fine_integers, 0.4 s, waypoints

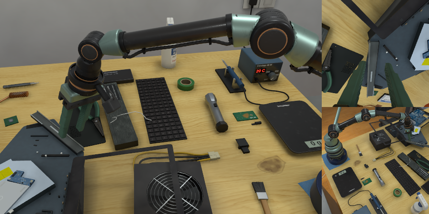R 602 271 128, 33 15 -93, 13 97 20, 35. Camera 157 569 582, 43 -66 -61, -83 -56 2
60153,27092,12829,2355,28008,2526,3533

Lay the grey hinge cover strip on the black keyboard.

61045,27394,8813,2207,28253,2361,3533
